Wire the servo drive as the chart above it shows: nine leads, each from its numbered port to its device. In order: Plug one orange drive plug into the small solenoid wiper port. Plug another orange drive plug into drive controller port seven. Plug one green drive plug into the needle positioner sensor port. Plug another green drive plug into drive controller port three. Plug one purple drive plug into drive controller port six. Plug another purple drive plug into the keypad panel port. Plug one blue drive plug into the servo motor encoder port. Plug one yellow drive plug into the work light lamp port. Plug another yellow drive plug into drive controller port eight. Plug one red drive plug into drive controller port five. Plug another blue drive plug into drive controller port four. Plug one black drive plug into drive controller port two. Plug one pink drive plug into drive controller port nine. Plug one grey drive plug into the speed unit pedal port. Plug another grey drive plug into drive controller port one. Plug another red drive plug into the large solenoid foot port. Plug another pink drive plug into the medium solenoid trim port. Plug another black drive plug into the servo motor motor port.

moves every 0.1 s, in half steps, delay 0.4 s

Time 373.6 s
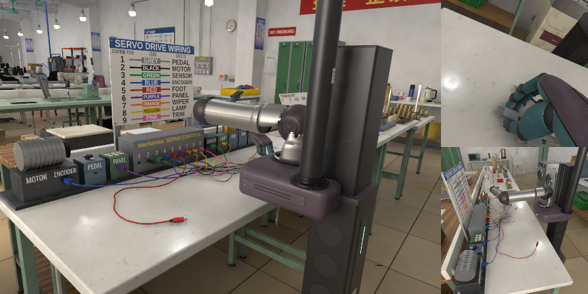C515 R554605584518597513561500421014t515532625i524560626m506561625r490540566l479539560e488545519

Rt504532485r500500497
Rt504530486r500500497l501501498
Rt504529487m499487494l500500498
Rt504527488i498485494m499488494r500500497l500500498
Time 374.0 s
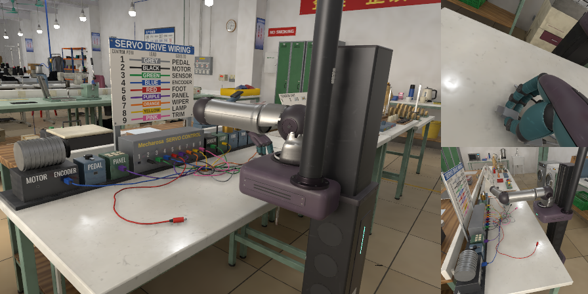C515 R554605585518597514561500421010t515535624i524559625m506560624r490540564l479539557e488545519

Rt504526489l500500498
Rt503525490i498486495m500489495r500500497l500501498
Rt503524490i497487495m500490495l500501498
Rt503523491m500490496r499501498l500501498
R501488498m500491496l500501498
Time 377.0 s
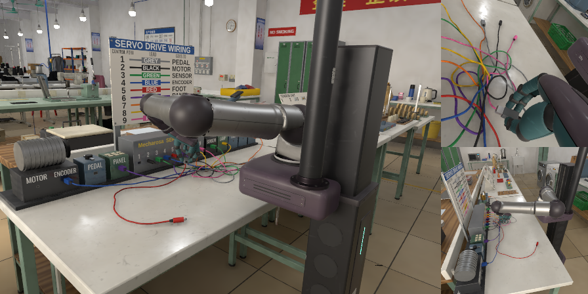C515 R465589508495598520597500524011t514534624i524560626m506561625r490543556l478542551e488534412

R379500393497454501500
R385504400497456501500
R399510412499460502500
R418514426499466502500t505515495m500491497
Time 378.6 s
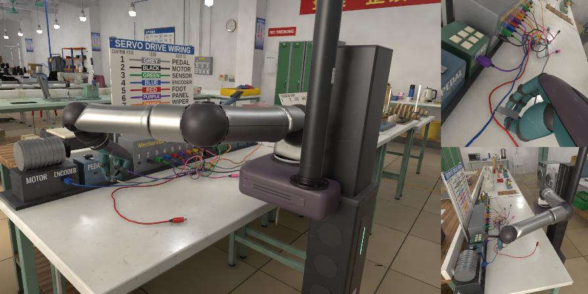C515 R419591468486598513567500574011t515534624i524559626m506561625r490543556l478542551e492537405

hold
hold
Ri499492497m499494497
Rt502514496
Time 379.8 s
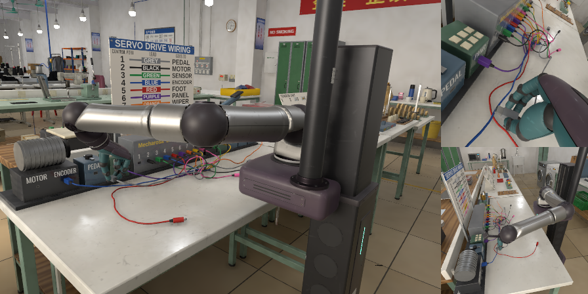C515 R419591468485598513567500574011t515533625i524559625m506560624r490543556l478542551e492537405

R460504540
R475500525
R485498516
R489498511
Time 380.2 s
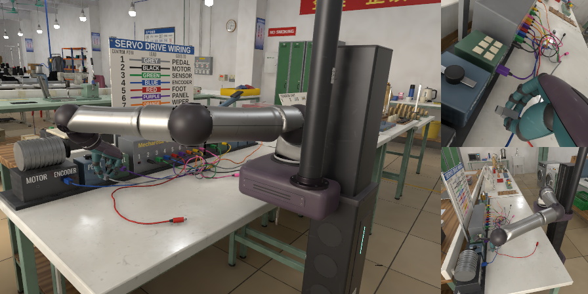C515 R409594478486598515568498574011t515533625i524559625m506560625r490543556l478542551e484539415

R492498510
R494498509
R493498508t504517494i498491497m500493497
Rt505520493i498490496m500491496
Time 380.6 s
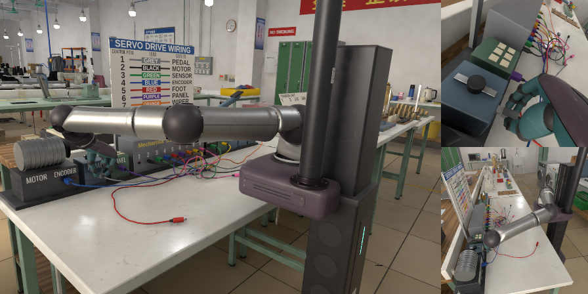C515 R405594482485598516568498574011t515534625i524559625m506560625r490543556l478542551e480540423

Rt506522492i498489496m499490496
Rt505523491i498488495m499490495
hold
Rt506523491
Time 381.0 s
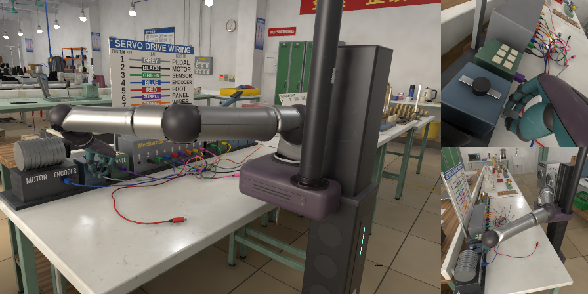C515 R403594483485598516568498574011t514534624i524559625m506561625r490543556l478542551e479540425

Rt506524490m500489495
Rt507534484i496482493m499484493
Rt508536482i496481492m499483492
R499500504500506500500
R498500506500518500500
R494500509500526500500t507534483i497482492m498484492
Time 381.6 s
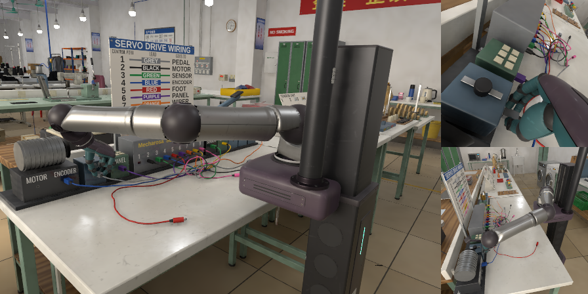C515 R403594483485598516568498574010t515534624i524559625m507560624r490543556l478542551e478540425

R491500512500528500500t507533484i497483493m498485492
R490500513501522503500t508531485i497484493
R491500516501514503500
R491500516t511530487
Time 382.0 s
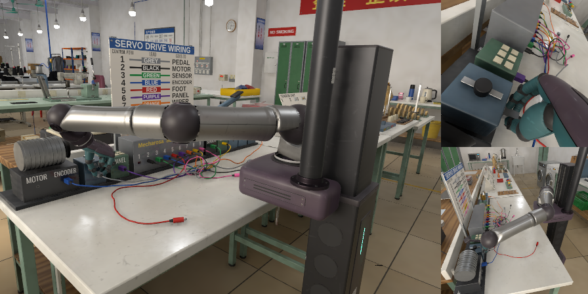C515 R403594483486598516570498571010t514535624i523558625m507560624r490543556l478542551e477541427

R489502517500504500500t511531486
R491502516t512531485
hold
hold
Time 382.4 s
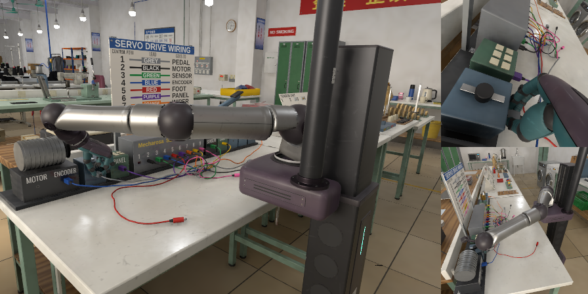C515 R402594483488598518579498562010t512535624i522558625m507561624r490543556l478542551e474541436

R496500511501500503500t514532485m498483491
hold
Rt508533485m499484493
Rt508533484
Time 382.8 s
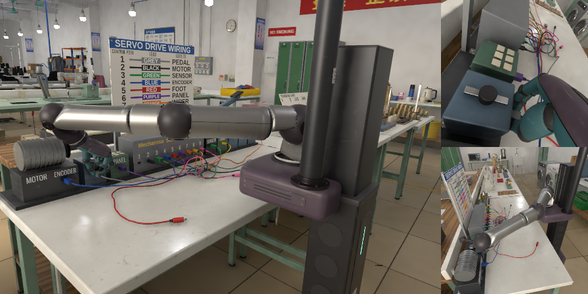C515 R401594484489598518580498560010t511535623i522558625m507561625r490543556l478542551e473542439

R499500508501492503500
R505500504500484500500e513504462
R509500499500476500500
R512498498500474500500t510532485
R510498497502480501500
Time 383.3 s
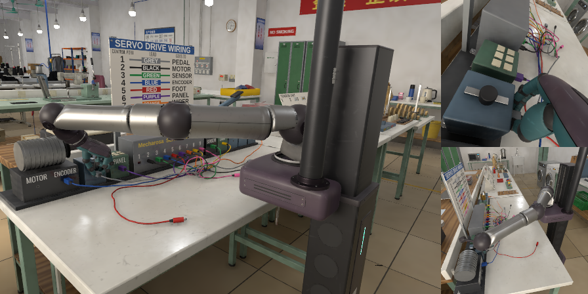C515 R401594485488598518580498560009t509536623i522558625m508561625r490543556l478542551e473542439

hold
Rt507532485i499484494m497486493
hold
Rt506531486
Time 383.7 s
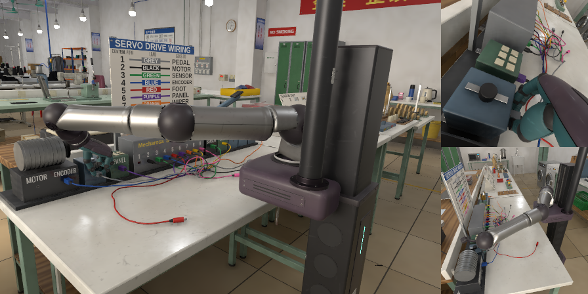C515 R401594484486598516572499570010t512535624i522558625m508560625r490543556l478542551e476541430

hold
Rt505530487i497485494m499487494
Rt504529487
R501498503m499488494
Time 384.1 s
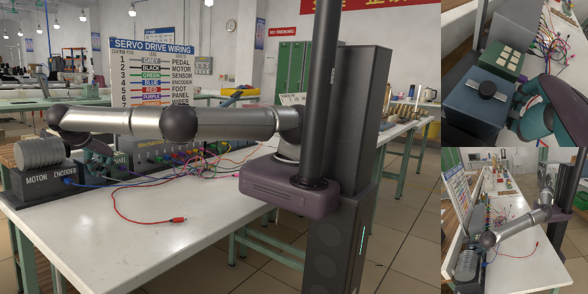C515 R402594484485598517570498572010t513535624i524559625m507560625r490543556l478542551e477541428

Rt502515495i499493497m499494497
Rt501500500i501500500m499500500
Rt500498500i500502500m500502500
Rt500496500i500504500m500504500
Rt501494500i500507500m500507500r500499502l500499501
Ri500508500m500504500r500497503l501497503
R502498501t501497500i500507500m500501500r500498506l500498505
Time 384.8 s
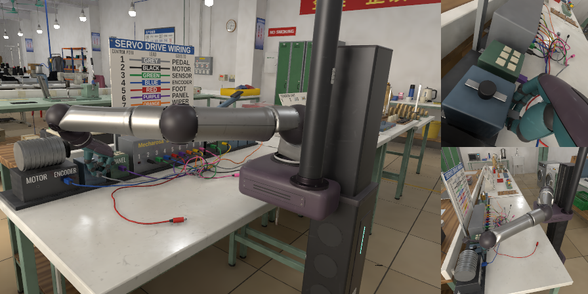C515 R402594484485598517570498572013t513533624i524559625m506561625r490543556l478542551e477541428

Rt501500500i500505500r500499504
R503490499i501503501r500500503l500500502
R506474496r500500502l501500502
R516458487501498503500r500500502
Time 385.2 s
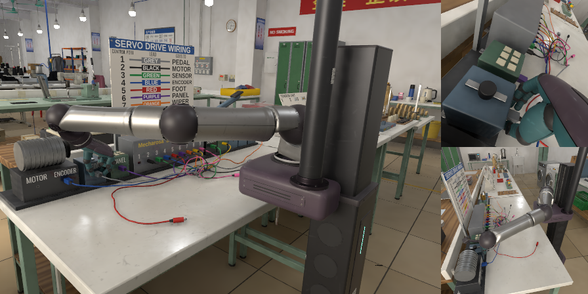C515 R402594484485597517569498572025t514527624i523566625m506567625r490540559l479539553e477541429

R532448474505496509500i500499500r500500502
R545450464509492514500i500498500r500500502l500500502e553484405
R551456458512492518500i500497500r500500502
R544468466511492515500
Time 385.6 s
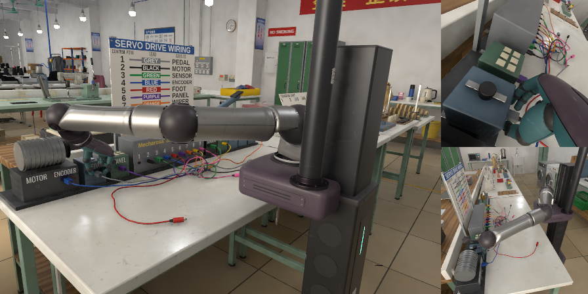C515 R402593484485598517569498572026t515527624i524569626m506566625r490540562l478539556e477541428

R529480481r500500501
hold
hold
hold
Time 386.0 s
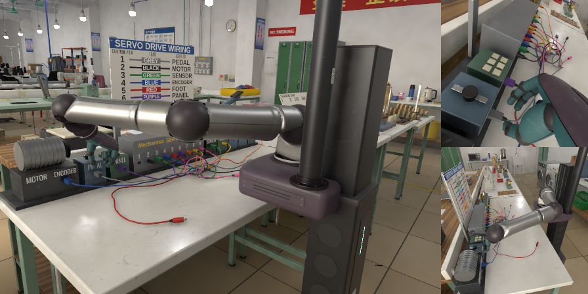C515 R407585479478596520567500574025t515527624i524568626m506566625r490540565l479539559e484537415

R503498499
hold
hold
R530498506497490497500t500499500m500501500
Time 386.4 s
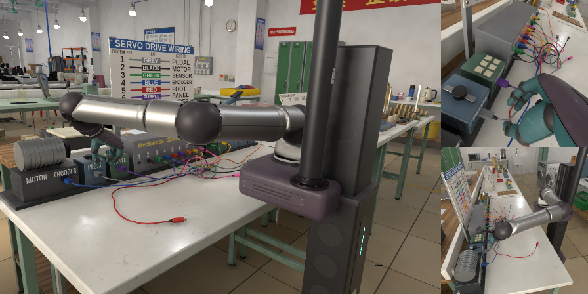C515 R410583477474594522565500576024t515527624i524567626m506566625r490540566l479539559e489537409

R562498512491480490500
R598498518488468482500
R621500525486460477500e569454441
R631504533486454475500e571450447
R632506542489450478500e570446455
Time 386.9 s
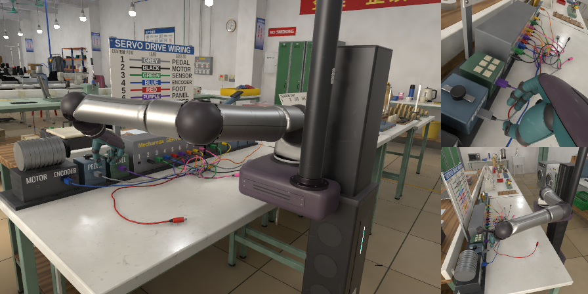C515 R412583477475595521563500577025t515527624i524566626m506567625r490540566l479539559e490537408

R623508549494450483500
R611508555496452488500
R604508559499452491500
R598508561500454494500
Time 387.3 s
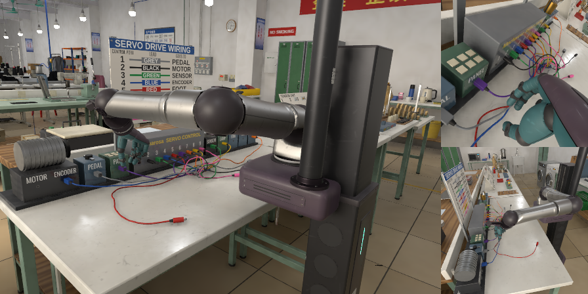C515 R433584482484599506541501591025t515526624i524566626m506567625r490540566l479539559e503527398

R598510561500454494500
R598510563500454494500e525400540
R598510563502452494500e522384563
R597510560502454494500e522368591
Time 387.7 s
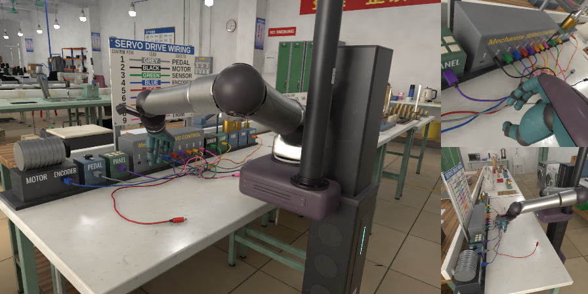C515 R451585491489599501514501599025t515526624i524566626m506567625r490540566l479539559e511515396

R588508555502458494500
R575508545502464494500
R548504530503476497500
hold
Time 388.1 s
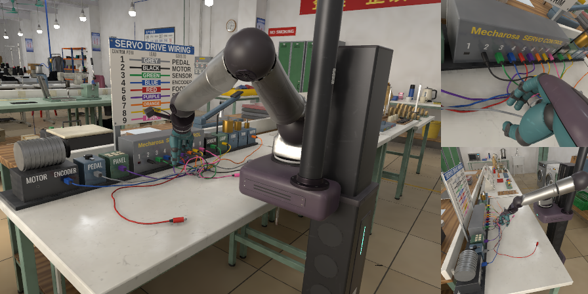C515 R466587501492600498487501599025t515526624i524566626m506567625r490540566l479539559e514496406

hold
R504500501
R504500501
hold
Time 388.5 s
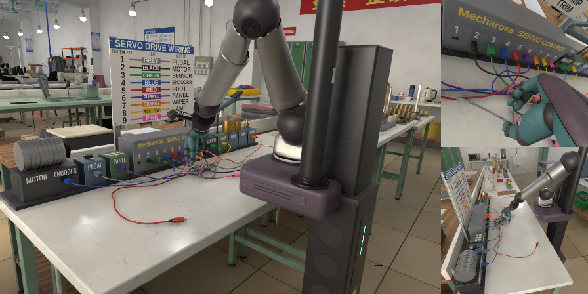C515 R476588507495600498472501596025t515526624i524566626m506567625r490540566l479539559e517480420

hold
R498512499t501503500i499498500m500499500
R494526498t501507499i499495499m500497500r500500498l500500498
R490538498t500502500i500498500m500499500r500501500l501500500
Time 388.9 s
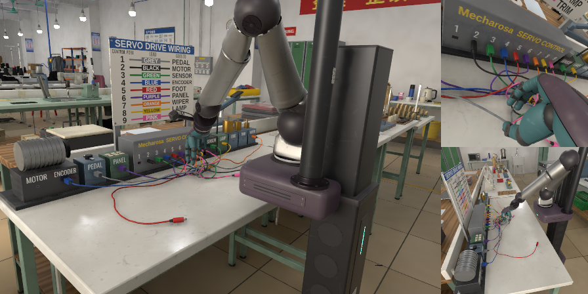C515 R476588507495600498471500596025t515526624i524566626m506567625r490540566l479539559e518479422

R490540498t500505499i500497499m500498499r500500499l501500499
R490540498t500499500i501500500m500499500r500500501l500500501
R493538497t500504499i500498499m500498499r500500499l500501500
R494528498t501507498i499496499m500496499r500500497l500500498
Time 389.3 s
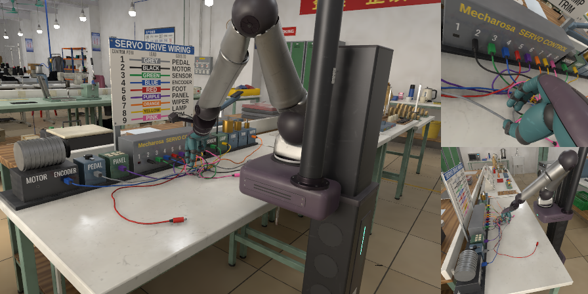C515 R475591507495600499471500596018t515531624i523563625m506565625r490540565l479539558e515479424

Rt500499500i500501500m500501500r500500501l500500501
R500504500t500501500i500499500m500500501r500500501l500500501
Rt499498502i501499501m500498501r500500502l500500502
Ri500498501m500497501
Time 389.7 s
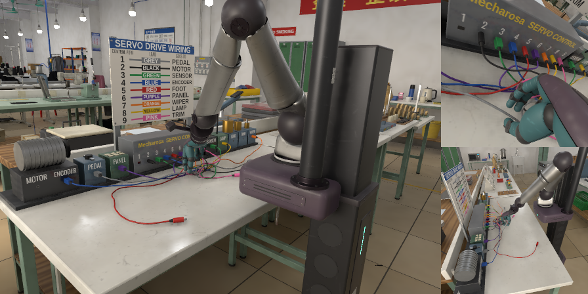C515 R474597507495600499471500596015t515533623i524562625m506564624r490540565l479540559e511480427

Rt500502501i500497501m500496501
Rt500504500i500495500m500496500
Rt500505500i500494500m500495500
Rt500504500i500494500m500494500
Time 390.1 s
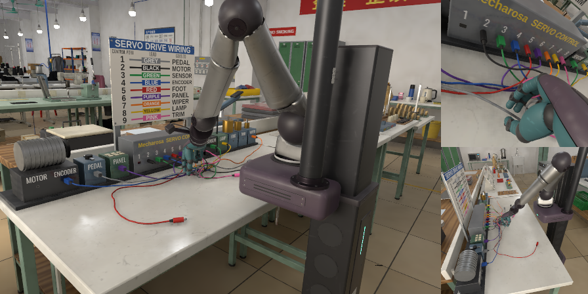C515 R473598507495600499471500596012t515534624i524560625m506562625r490540565l479539559e510481429

Rt500504500i500494500m500495500
Rt500505500i500493499m500494500
Rt500506499i499493498m500494499
Rt500507499m500493499
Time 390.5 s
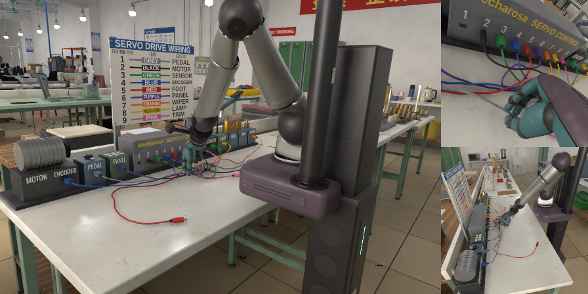C515 R473598507495600498471500596002t515538625i524554626m506556626r490540566l479539560e510481429

Rt500508498m499496498
Rt500513496i498494498m499495497r500500498l500500498
Rt501518494i497492497m499493495r500500497l501500497
hold
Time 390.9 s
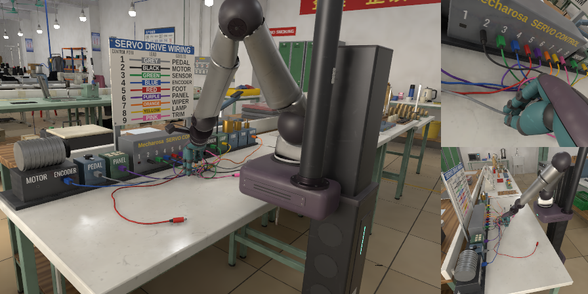C515 R473598507495600498471500596000t515537626i525550626m507552627r490540566l479539560e510481429

Rr500500497l501501497
Rr500500497
Rl500500498
Rr500500497l500500498
Rl500500498
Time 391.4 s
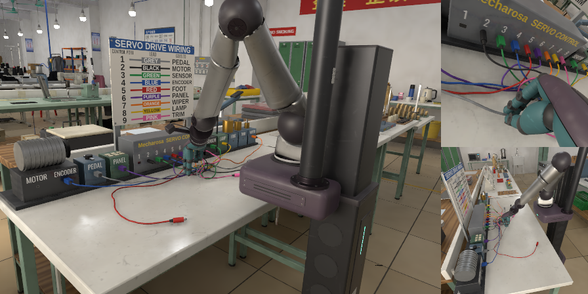C515 R473598507495600498471500596000t515538626i524550626m507552626r490540563l479539557e510481429

Rr500501497l500501498
Rl500501498
hold
Rr499501499l500501499
Re503496508
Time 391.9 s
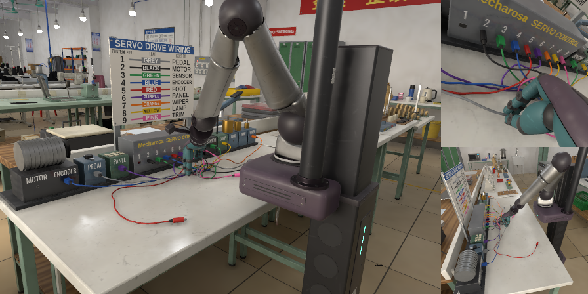C515 R473598507495600498471500596000t515539626i524550626m507552626r490540558l479540553e510481429

Rr499501499
Rr500502499e504492512
hold
hold
Re501494507
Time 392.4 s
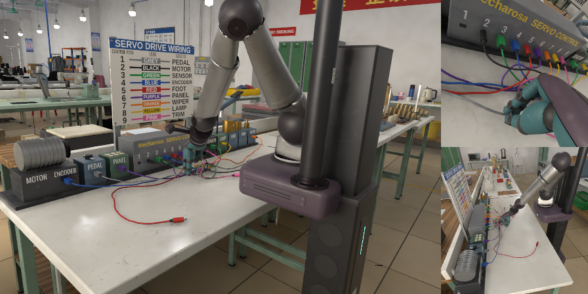C515 R473599507495600499471500596000t515539625i524550626m507552626r490542557l478542551e510480430

hold
hold
Re503494508
hold
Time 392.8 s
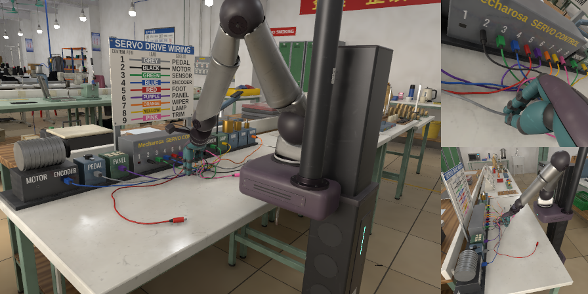C515 R473598507495600498471500596000t515539625i524550626m507552626r490543556l478542551e510479431

hold
R492496482e512492498
R480494464500498500500e520492488
R471490449500496500500e526494478
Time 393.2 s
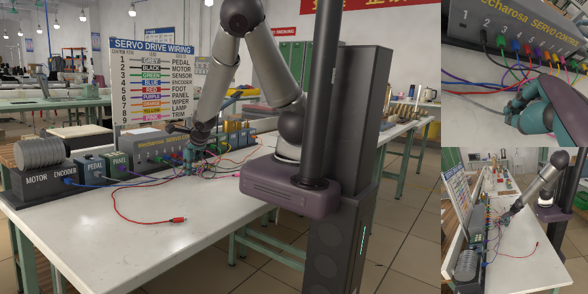C515 R473599507495600498471500596000t515539625i524550626m507552626r490543556l478542551e511478432

R468490446500496500500
R468490446500496500500
R468492446
R466492445500496500500
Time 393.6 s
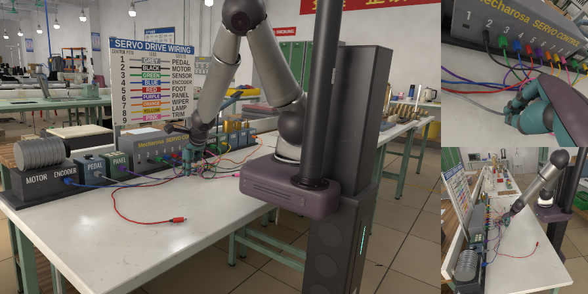C515 R471598503495600498471500596000t515539625i524550626m507552626r490543556l478542551e513477431

R466494445
R464494445
R466496445500498500500e512500487
R464496445e508500490
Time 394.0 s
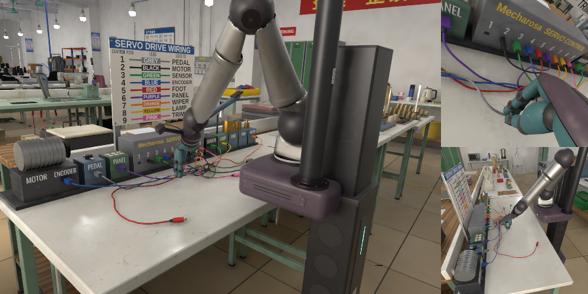C515 R466597495495600498469500595000t515539625i524550626m507552626r490543556l478542551e516477428

R463496447500498500500e506502490
R463498447e503506486
R463498447497498501500e501508486
R463498447e500508485
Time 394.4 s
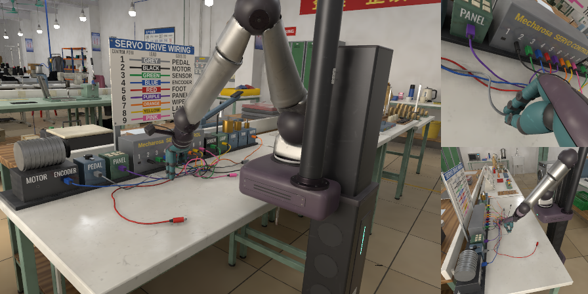C515 R460596485495600499467500595000t515539625i524550626m507552626r490543556l478542551e519478424

R463498447500498500500e500510485
R463498447500496500500e498512484
R463498447e497512486
R463496447
